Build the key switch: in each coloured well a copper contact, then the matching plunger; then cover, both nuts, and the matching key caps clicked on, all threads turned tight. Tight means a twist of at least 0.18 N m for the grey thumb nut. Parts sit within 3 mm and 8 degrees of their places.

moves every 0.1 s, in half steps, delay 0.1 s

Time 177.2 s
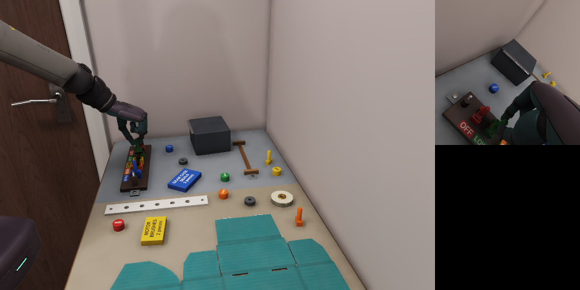C527 R441602468504600502594495535000t515535624i516554626m506545563r490542556l478542551e385500387

R499512497
R499512497
R499512497
hold
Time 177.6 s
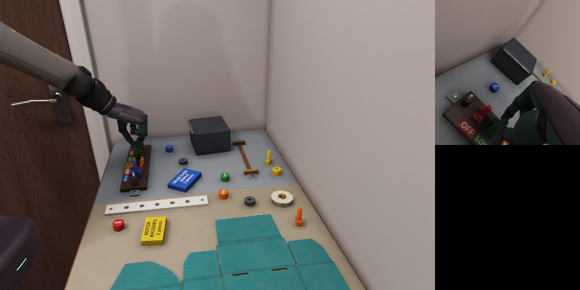C527 R441603468505600503594495534000t515535624i516554626m506545563r490542556l478542551e385501388

R498498499
R498498499500500500500
hold
R499500497
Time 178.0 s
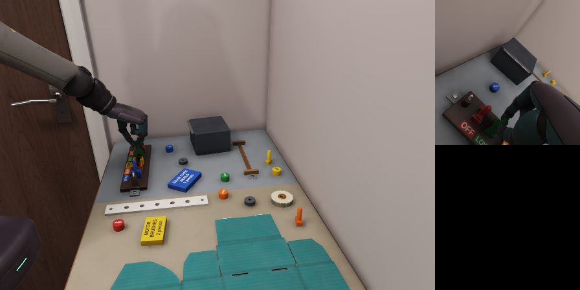C527 R441603468505600503594495534000t515535624i516554626m506545563r490542556l478542551e385501388

hold
hold
R499496497
R499492497
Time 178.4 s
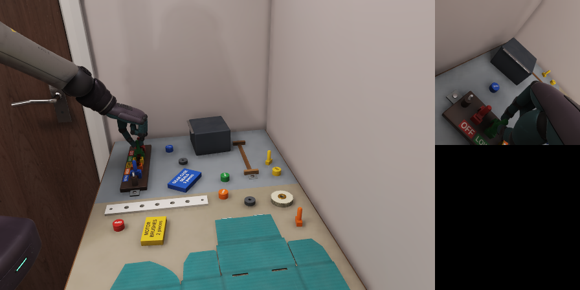C527 R441603468505600503594494534000t515535624i516554626m506545563r490542556l478542551e385501388

R499488497
R499486497
hold
hold
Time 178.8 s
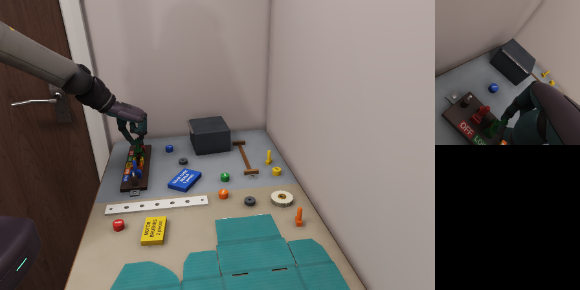C527 R441602467505600502594494534000t515535624i516554626m506545563r490542556l478542551e385500387

R500496500
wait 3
R499500497501502498500
R499500497501506498500
R499504497502506496500
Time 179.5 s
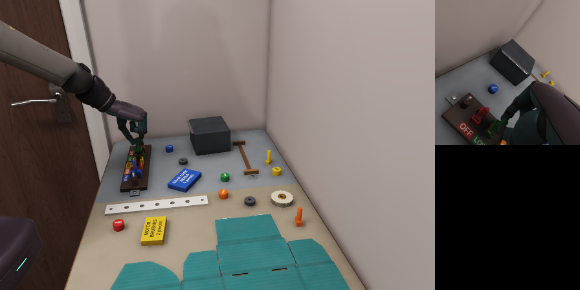C527 R441601468505600503594494533000t515535624i516554626m506545563r490542556l478542551e385500387

R498508499
R498510499501502498500
R499512497
R499512497
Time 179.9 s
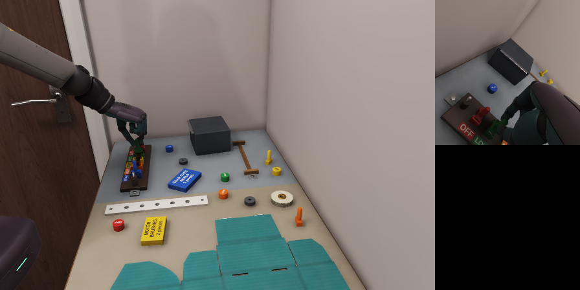C527 R441602468507600503595493531000t515535624i516554626m506545563r490542556l478542551e384501388

R499512497
hold
R499498497
Rt502510498i502487495r499501500
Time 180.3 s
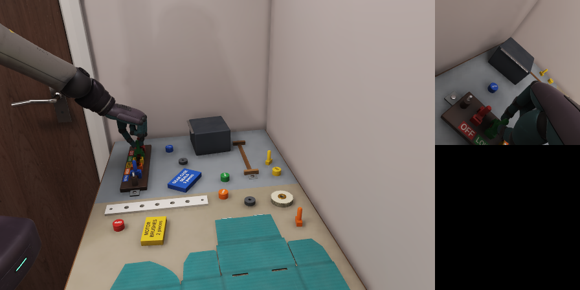C527 R441603467507600503595492531000t515535624i516555626m506545563r490542556l478542551e384501389

hold
hold
Rt502512496
hold
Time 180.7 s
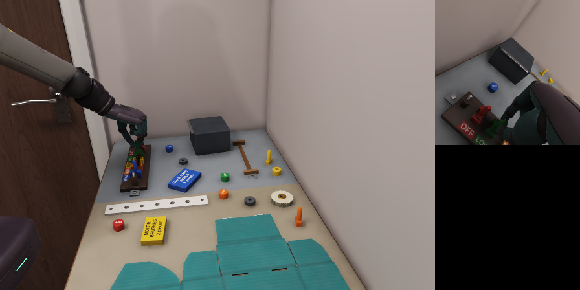C527 R441603467507600503595493531000t515534625i516554625m506545563r490543556l478542551e384501389

hold
R498494499
R498490499
R498486499
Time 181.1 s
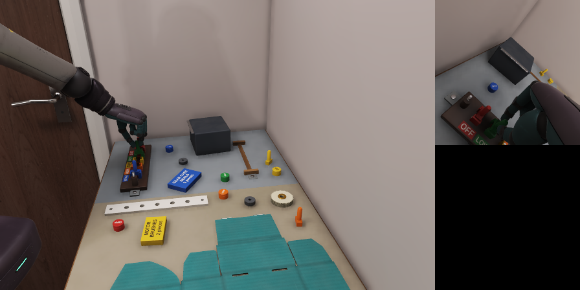C527 R441603467507600503595493531000t515534624i516554626m506545563r490543556l478542551e384501388

R499486497
hold
hold
hold
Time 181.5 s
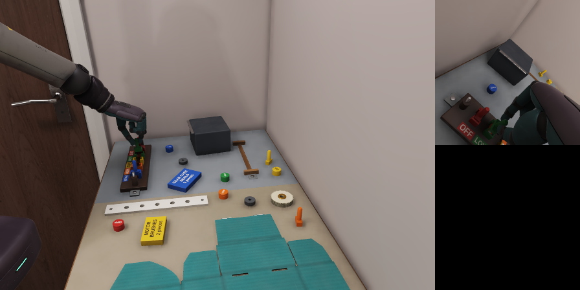C527 R441601467507600503595493531000t515534624i516554626m506545563r490543556l478542551e384501387

hold
R501500498499502502500
R503500499497504505500
R504504497497504507500
R503508499
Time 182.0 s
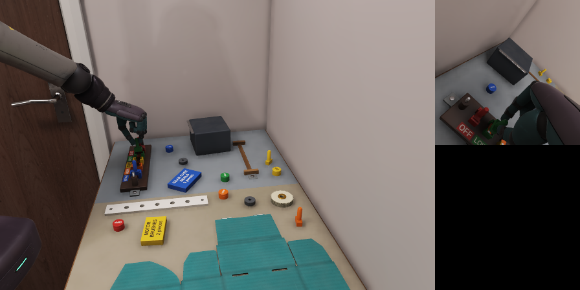C527 R441601467505600502595494529000t515534624i516554626m506545563r490543556l478542551e384501387

R501510498
R501510498
R499510497
R499510497
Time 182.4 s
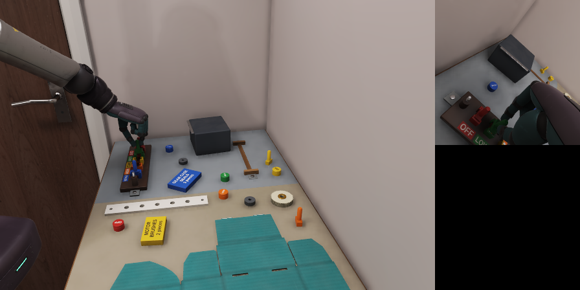C527 R441603467503600501596496529000t515534624i516554626m506545563r490543556l478542551e385501389

R499510497
hold
hold
hold
